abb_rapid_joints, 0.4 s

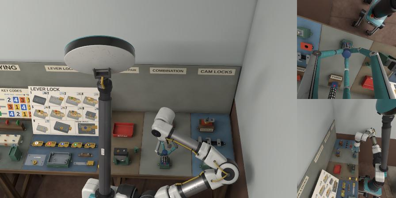R joints 154 60 -86 133 134 -105 -8, 444 -212 131, 0 0 -100, 5 100 0, 24, tips 0 -18 199, 16 9 199, -15 10 199. Torso joints 107. Base. Camera -536 -409 1668, 64 18 -74, 23 -97 -3
MoveAbsJ [153.7,60.5,-86.1,132.7,134.0,-104.5,-8.4], vmax, fine, tool0;
g_MoveTo 23.6;
Set_thumb [0.0,-18.1,198.7];
Set_index [16.1,8.7,199.4];
Set_middle [-15.5,9.6,199.4];
Set_torso [107.1];
Set_base [0.0,0.0,0.0];

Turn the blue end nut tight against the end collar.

MoveAbsJ [158.3,60.4,-91.6,132.4,134.5,-102.4,54.9], vmax, fine, tool0;
g_MoveTo 8.9;
Set_thumb [0.0,-3.6,194.2];
Set_index [-4.9,-1.3,191.4];
Set_middle [4.3,-3.2,191.4];
